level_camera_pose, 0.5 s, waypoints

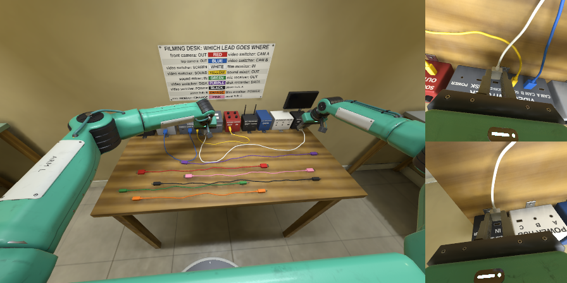R 517 505 658, -3 91 42, -100 0 -7, 20. L -41 504 618, -3 91 42, -100 0 -7, 20. Base. Head -4 43. Camera 559, 0 69 73, 100 0 0
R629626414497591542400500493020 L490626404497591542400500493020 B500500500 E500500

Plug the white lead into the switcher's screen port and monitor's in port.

R630626418497591542400500493000 L488626407497591542400500493000
